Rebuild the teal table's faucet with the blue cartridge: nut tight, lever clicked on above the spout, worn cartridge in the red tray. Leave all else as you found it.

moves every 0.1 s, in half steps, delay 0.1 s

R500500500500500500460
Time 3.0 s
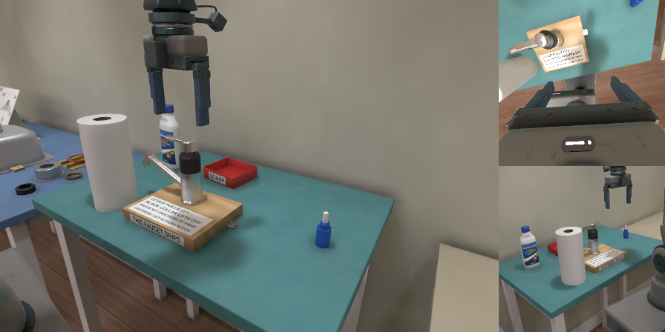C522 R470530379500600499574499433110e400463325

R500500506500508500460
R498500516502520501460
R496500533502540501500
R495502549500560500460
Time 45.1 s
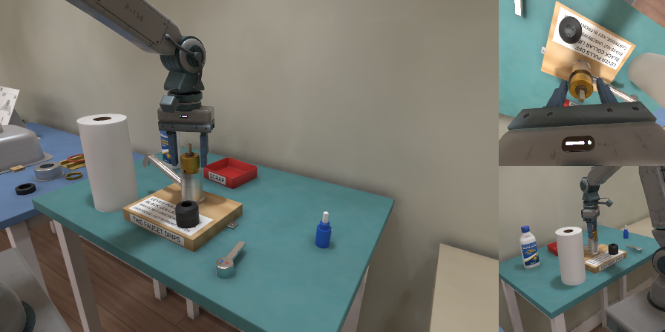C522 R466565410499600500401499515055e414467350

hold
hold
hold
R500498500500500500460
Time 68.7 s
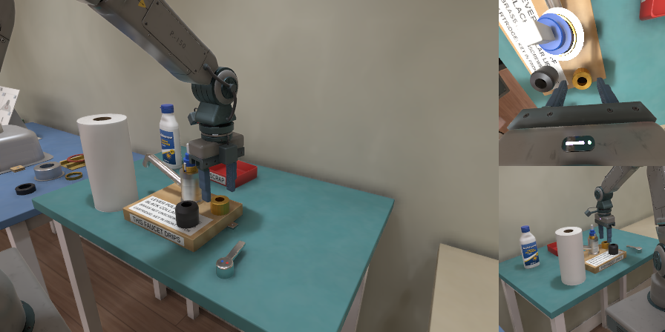C522 R483579398500600501572499570057e434471342

R500540500
R498524499
R500508500
hold
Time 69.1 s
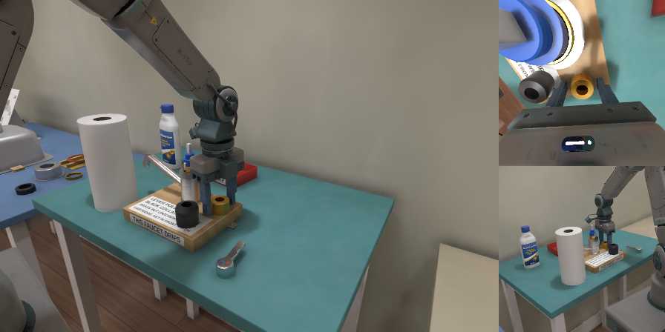C522 R483586398500600500572500570057e438473344

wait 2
R501500498500500500460
R500500500500500500460
R500500500500500500460
R500500500500500500490
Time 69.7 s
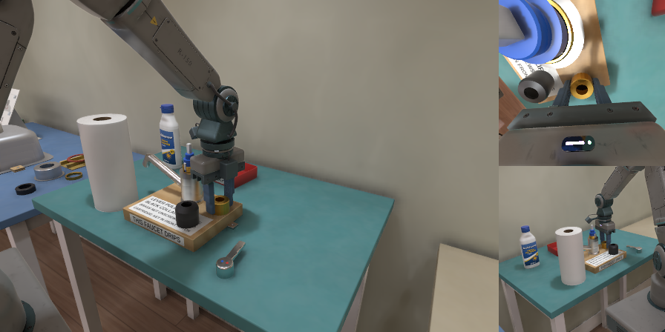C522 R483586398500600501572499570041e438473344

R500498500500500500490
R500486500500500500490
R500466500
R498438499
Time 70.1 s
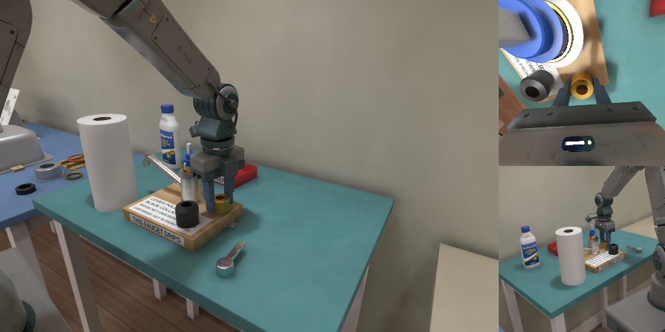C522 R483584398500600500571499570041e438473344

R498414499
R500406500
R500410500499496502500
R497420501499470502500
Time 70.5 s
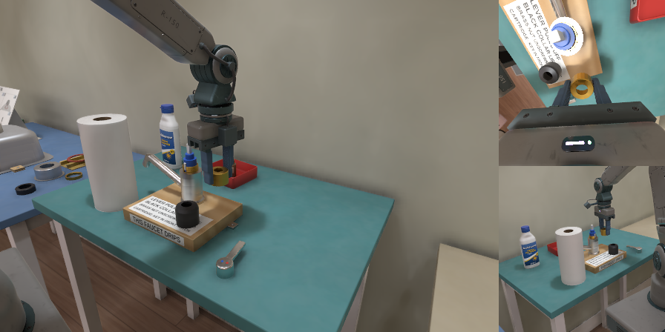C522 R483566398501600501571499570041e430469340

R492430504500444500500
R483432511500426500500
R474432518500418500500
R458444527500416500500
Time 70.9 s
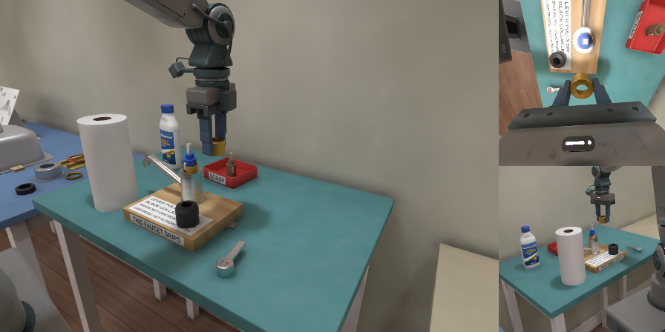C522 R481550400500600500535500594041e424467337

R444460535500414500500
R441490540500414500500
R446518538500418500500
R464530523500438500500
